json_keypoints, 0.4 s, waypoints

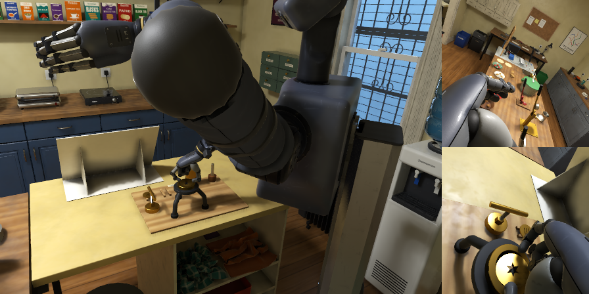R 511 -207 123, 0 -1 -100, 91 41 0, 28, tips 16 18 107, 16 76 108, 6 45 64, -10 42 57, -22 41 52. L 435 308 681, 92 -14 -37, -19 -98 -9, 96, tips 15 12 123, 21 -106 124, 4 -106 125, -13 -107 122, -28 -104 102. Base. Camera -84 744 760, 39 -83 -39, -89 -45 4
{"right": {"points": [510.4, -206.6, 243.4, 488.8, -217.0, 123.5, 532.3, -197.6, 123.4], "thumb": [15.7, 17.9, 106.9], "index": [16.3, 76.3, 108.1], "middle": [6.1, 44.7, 64.3], "ring": [-9.7, 41.8, 57.4], "little": [-21.6, 41.5, 51.8]}, "left": {"points": [324.5, 324.8, 725.3, 423.8, 251.3, 675.6, 445.3, 364.8, 685.8], "thumb": [15.0, 12.0, 123.1], "index": [21.1, -105.6, 124.2], "middle": [3.9, -106.2, 125.3], "ring": [-12.6, -106.9, 121.5], "little": [-28.1, -104.4, 102.2]}, "base": [0.0, 0.0, 0.000]}

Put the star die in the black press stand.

{"right": {"points": [510.6, -206.4, 264.9, 485.1, -218.5, 144.9, 536.3, -195.7, 144.8], "thumb": [14.6, 12.3, 111.4], "index": [15.3, 81.4, 112.5], "middle": [6.0, 43.6, 73.8], "ring": [-9.6, 40.2, 64.8], "little": [-21.5, 39.3, 58.1]}, "base": [0.3, 0.0, 0.000]}
